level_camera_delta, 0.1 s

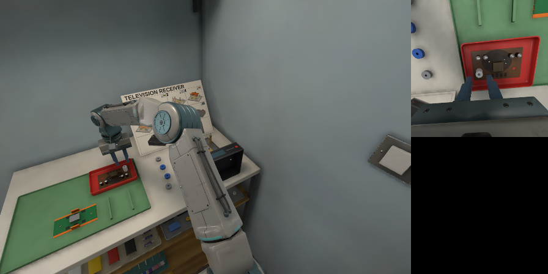R -360 564 568, 0 100 0, -87 0 -48, 30. Base. Camera 1484, 0 61 79, 100 0 0

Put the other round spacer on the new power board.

R501507500 B500500500
